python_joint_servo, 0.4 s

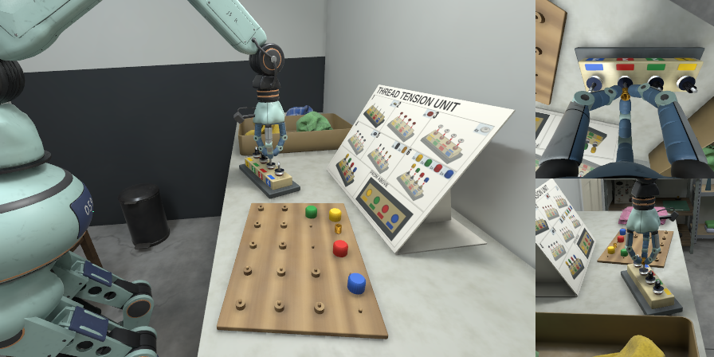R joints 2 41 86 0 44 -62, 550 -23 859, 0 0 -100, 51 86 0, 11, tips 0 -13 147, 13 7 146, -11 7 146. Torso joints 272. Camera 237 -686 1118, 37 83 -43, 90 -43 -5
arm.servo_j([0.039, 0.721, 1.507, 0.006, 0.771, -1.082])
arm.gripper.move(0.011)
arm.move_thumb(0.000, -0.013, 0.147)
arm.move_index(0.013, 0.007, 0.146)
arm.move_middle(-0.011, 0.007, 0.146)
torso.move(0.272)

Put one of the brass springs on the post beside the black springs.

arm.servo_j([0.039, 0.751, 1.510, 0.006, 0.738, -1.082])
arm.gripper.move(0.000)
arm.move_thumb(0.000, -0.008, 0.145)
arm.move_index(0.007, 0.004, 0.143)
arm.move_middle(-0.007, 0.003, 0.144)
